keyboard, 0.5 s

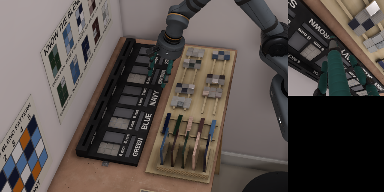R -10 1232 1365, -24 97 7, 94 25 -25, 70. Base. Camera 1309, -4 70 71, 100 6 0

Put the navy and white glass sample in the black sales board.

> d66 r1 w97
